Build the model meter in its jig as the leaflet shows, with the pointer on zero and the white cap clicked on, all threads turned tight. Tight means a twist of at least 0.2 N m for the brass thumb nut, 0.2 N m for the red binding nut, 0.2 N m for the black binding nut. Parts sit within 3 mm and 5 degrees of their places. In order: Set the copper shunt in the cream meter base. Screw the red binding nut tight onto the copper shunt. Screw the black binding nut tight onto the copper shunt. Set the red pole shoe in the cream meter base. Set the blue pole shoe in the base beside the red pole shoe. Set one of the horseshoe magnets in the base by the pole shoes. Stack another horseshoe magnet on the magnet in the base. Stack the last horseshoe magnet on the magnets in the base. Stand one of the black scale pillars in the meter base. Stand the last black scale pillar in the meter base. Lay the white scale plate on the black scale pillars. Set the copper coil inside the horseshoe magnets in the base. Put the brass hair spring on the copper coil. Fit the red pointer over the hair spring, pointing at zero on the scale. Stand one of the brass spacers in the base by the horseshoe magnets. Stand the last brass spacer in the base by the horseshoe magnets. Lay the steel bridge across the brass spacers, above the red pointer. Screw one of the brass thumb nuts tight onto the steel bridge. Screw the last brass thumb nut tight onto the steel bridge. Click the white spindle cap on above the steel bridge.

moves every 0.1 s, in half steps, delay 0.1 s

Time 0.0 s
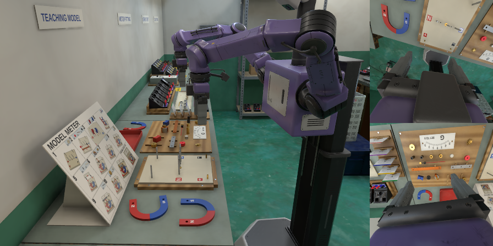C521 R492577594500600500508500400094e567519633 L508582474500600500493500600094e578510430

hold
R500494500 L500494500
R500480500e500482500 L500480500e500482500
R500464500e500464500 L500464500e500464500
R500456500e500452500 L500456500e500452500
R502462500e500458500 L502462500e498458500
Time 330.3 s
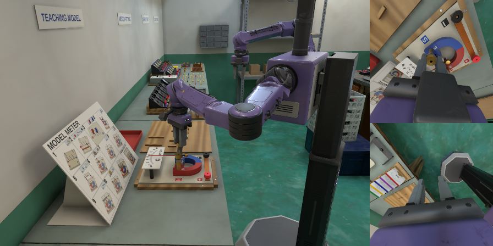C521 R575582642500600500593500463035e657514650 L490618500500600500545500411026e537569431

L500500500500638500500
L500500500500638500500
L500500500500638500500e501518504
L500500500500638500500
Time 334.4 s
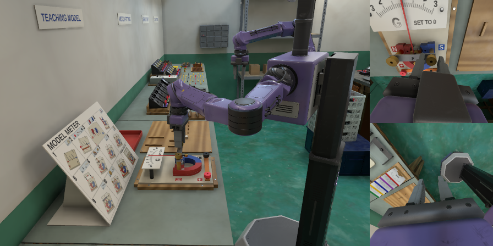C521 R575582642500600500593500463035e658514650 L490618500500600500508500600035e537564430

L502500500500362500500
L502500500500370500500
L500500500500406500500
hold
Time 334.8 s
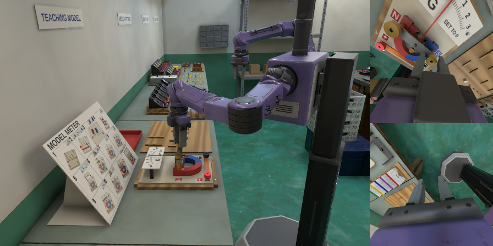C521 R575582642500600500593500463035e658514650 L490618500500600500439500579035e537563430

L500500500
L500500500500498500466
hold
hold
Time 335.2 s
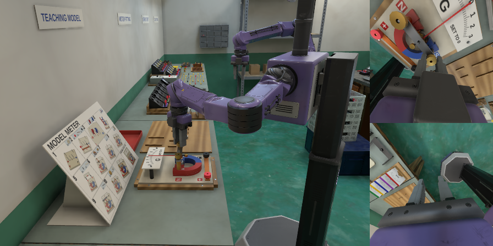C521 R575582642500600500593500463035e658514650 L490618500500600500433500574026e537563430

hold
L500500500500508500500
L500500500500544500500
L500500500500588500500
L500500500500620500500e504514499
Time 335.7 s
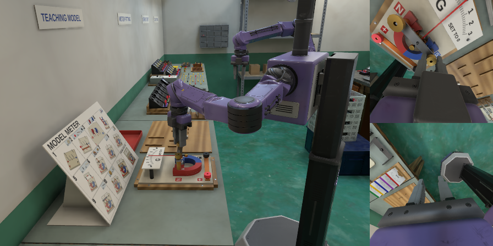C521 R575582642500600500593500463035e658514650 L490618500500600500450500587026e537563430

L502500500500634500500
L502500500500636500500
L502500500500638500500
L502500500500638500500
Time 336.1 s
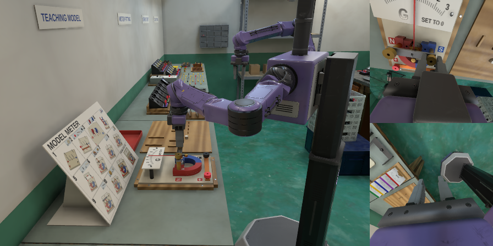C521 R575582642500600500593500463035e657514650 L490618500500600500526500597026e537565430

L502500500500638500500
L502500500500638500500
L502500500500638500500
L500500500500638500500
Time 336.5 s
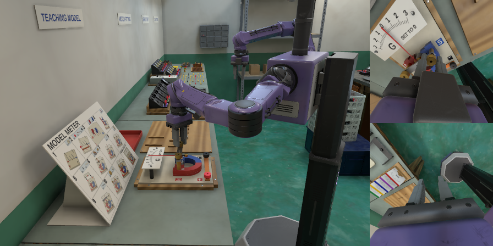C521 R575582642500600500593500463035e657514650 L490618500500600500587500549026e537566430

L500500500500638500500
L500500500500638500500
L500500500500638500500
L500500498500638500500
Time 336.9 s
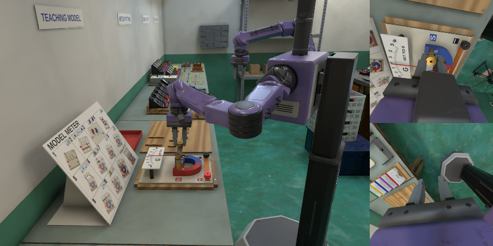C521 R575582642500600500593500463035e657514650 L490618500500600500596500471026e537567430

L500500498500638500500e500512502
L500500498500640500500
L500500500500638500500
L500500500500638500500e499514504
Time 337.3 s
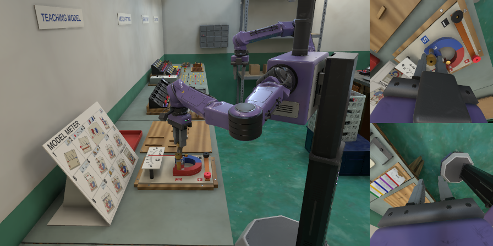C521 R575582642500600500593500463035e658514650 L490618500500600500545500411026e537569431

L500500500500638500500
L500500500500638500500
L500500500500638500500
L500500500500638500500e503522504
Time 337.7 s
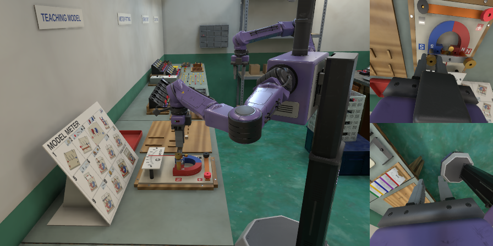C521 R575582642500600500593500463035e657514650 L490618500500600500467500406026e537571431

L500500500500638502500
L500500500500638502500
L500500500500632502500
L500500500500594500500
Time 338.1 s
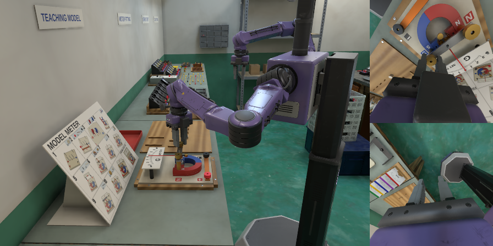C521 R575582642500600500593500463035e657514650 L490618500500600500409500458026e538575432

L500500500500550500500
hold
L500500500500504500500
hold
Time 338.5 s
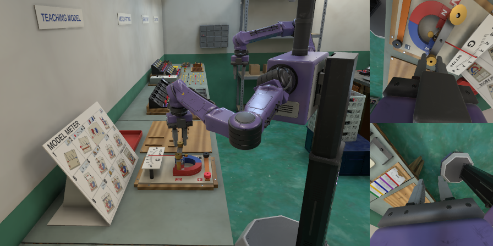C521 R575582642500600500593500463035e657514650 L490618500500600500402500479026e538576432

hold
hold
L500500500500500500510
L500500500500500500508
hold
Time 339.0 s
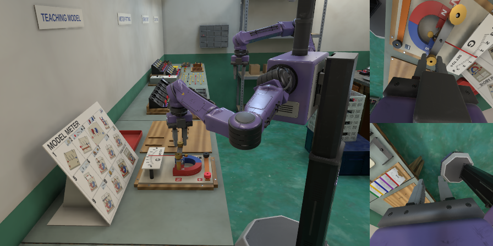C521 R575582642500600500593500463035e657514650 L490618500500600500402500479034e538576432

hold
L500500500500476500500
L500500500500432500500e500492498
L500500500500392500500
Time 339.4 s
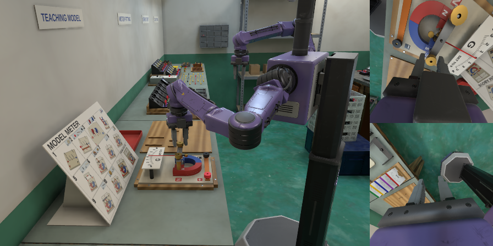C521 R575582642500600500593500463035e657514650 L490618500500600500406500467034e538575432

L500498500500370500500
L502500500500364500500
L500498500500364500500e499486496
L500500500500362500500
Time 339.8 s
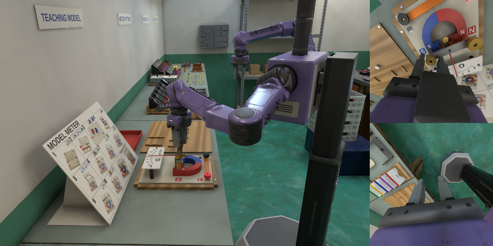C521 R575582642500600500593500463035e657514650 L490618500500600500455500411034e538572431

L500500500500362500500
L500500500500362500500
L500500500500362500500
L500500500500362500500
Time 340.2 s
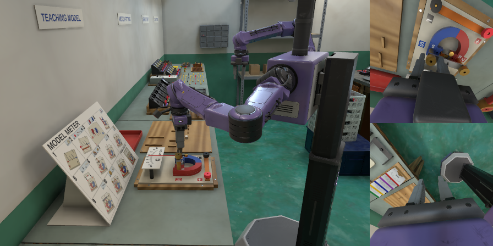C521 R575582642500600500593500463035e657514650 L490618500500600500533500406034e538569431

L500500500500362500500
L500500500500362500500
L500500500500362500500e498494500
L500498500500362498500
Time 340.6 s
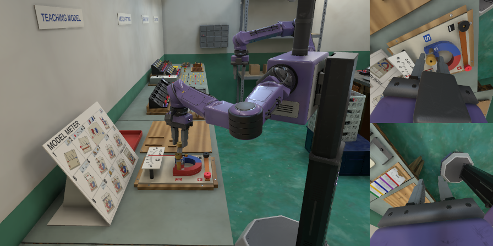C521 R575582642500600500593500463035e657514650 L490618500500600500591501459034e537567430

L500498500500362498500
L500500500500362500500
L500500500500362500500
L502500500500362500500
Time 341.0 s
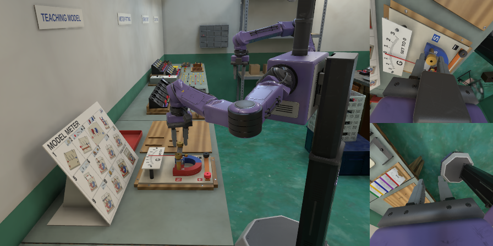C521 R575582642500600500593500463035e657514650 L490618500500600500593500537034e537566430

L500500500500362500500
L500500500500362500500
L500500500500362500500
L500498500500362500500
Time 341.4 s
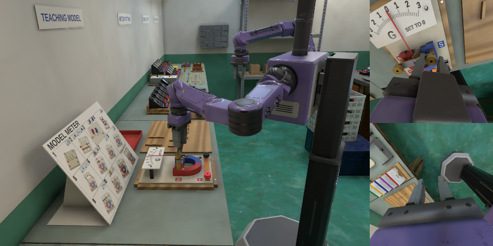C521 R575582642500600500593500463035e657514650 L490618500500600500537500593034e537565430

L502500500500362500500
L500500502500362500500
L500500500500362500500
L500500500500386500500
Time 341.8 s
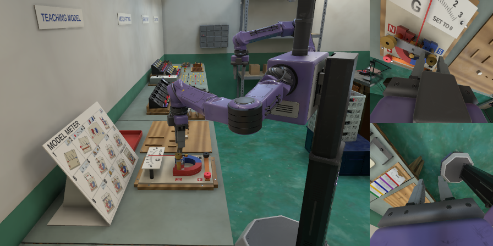C521 R575582642500600500593500463035e657514650 L490618500500600500459500591034e537563430

L500500500500430500500
hold
L500500500500492500500
L500500500500498500466
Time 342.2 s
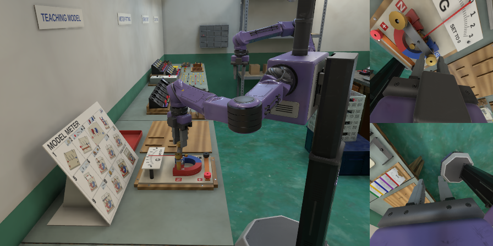C521 R575582642500600500593500463035e657514650 L490618500500600500433500574034e537563430

hold
hold
hold
L500500500500524500500
L500500500500566500500
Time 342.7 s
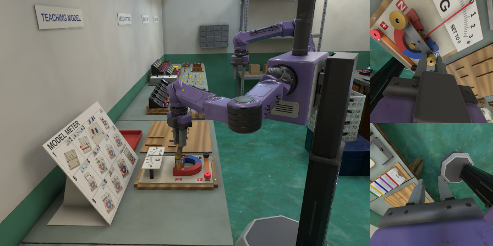C521 R575582642500600500593500463035e657514650 L490618500500600500435500576024e537563430

L500500500500604500500
L500500500500626500500e502510500
L500500500500632500500
L500500500500634500500
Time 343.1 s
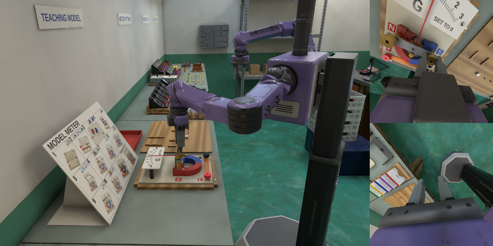C521 R575582642500600500593500463035e658514650 L490618500500600500494500600024e537564430

L500500500500634500500
L500500500500634500500
L500500500500634500500
L500500500500634500500
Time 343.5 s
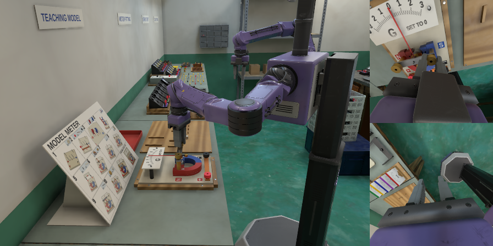C521 R575582642500600500593500463035e658514650 L490618500500600500566500575024e537565430

L500500500500636500500
L500500500500636500500e502514502
L500500500500634500500
L500500500500634500500
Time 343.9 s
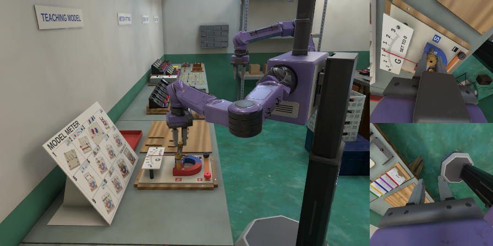C521 R575582642500600500593500463035e657514650 L490618500500600500600500506024e537567430

L500500500500634500500
L500500500500634500500
L500500500500634500500
L500500500500634500500
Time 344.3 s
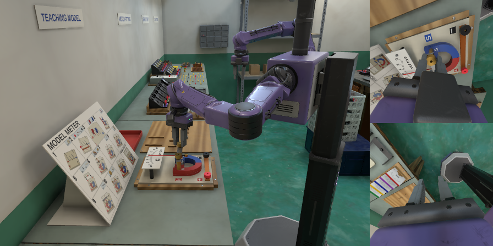C521 R575582642500600500593500463035e657514650 L490618500500600500575500434024e537568431

L500500500500634500500
L500500500500634500500e500514502
L500500500500634500500
L500500500500636500500
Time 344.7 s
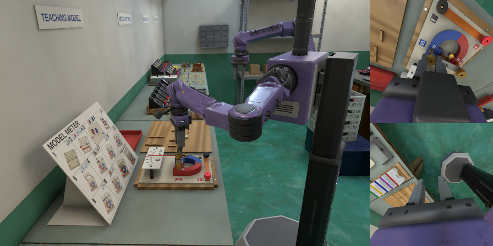C521 R575582642500600500593500463035e658514650 L490618500500600500507500400024e537570431

L500500500500636500500
L500500500500634500500e503520504
L500500500500634500500
L500500500500634500500
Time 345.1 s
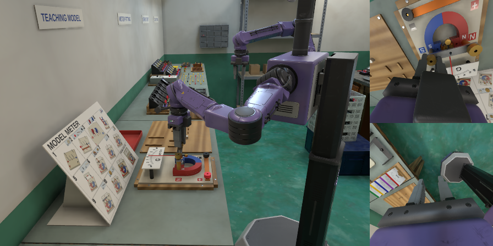C521 R575582642500600500593500463035e657514650 L490618500500600500434500425024e538573432

L500500500500612500500
L500500500500570500500
hold
hold
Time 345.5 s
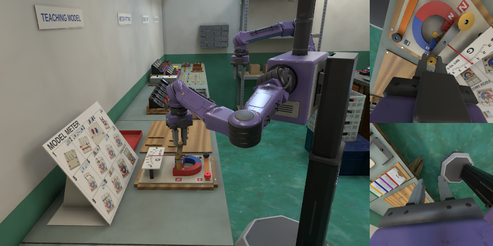C521 R575582642500600500593500463035e657514650 L490618500500600500407500464024e538574432

hold
hold
L500500500500502500510
hold
hold
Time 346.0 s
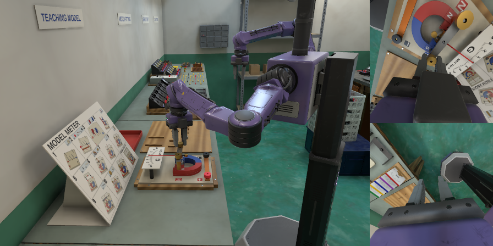C521 R575582642500600500593500463035e657514650 L490618500500600500406500465034e538574432

hold
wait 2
L500480500
L501460506500498500500
L504450534500492502500
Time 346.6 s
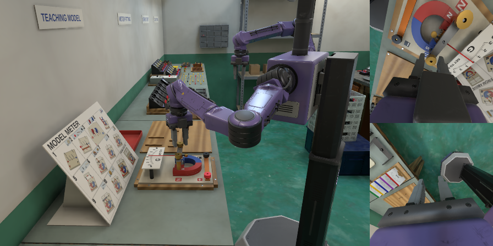C521 R575582642500600500593500463035e657514650 L490617500500600500406500465034e537573432

L508460568500484500497
L512486601500478500500
L511512618500474500500e419340570
L513532626500472500500
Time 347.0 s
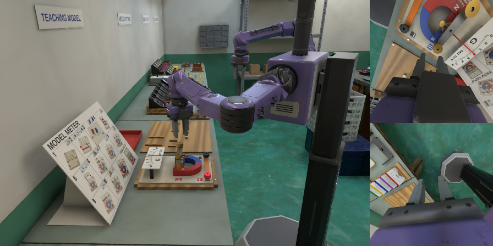C521 R575582642500600500593500463035e657514650 L491611511500600499410500457031e526553438

L513542630502472500500
L516544631502472502500
L514546632504472501500
L516546631504470501500
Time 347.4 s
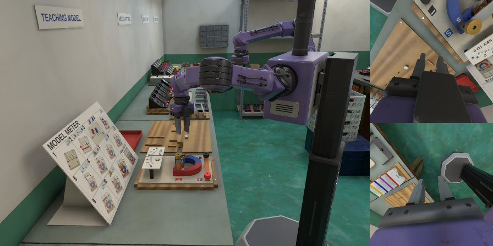C521 R575582642500600500593500463035e657514650 L493618532500600498418499443031e514533460

L515546629504470499500
L515546627502472500500e468496638
L514544621502474500500
L511544596502480502500
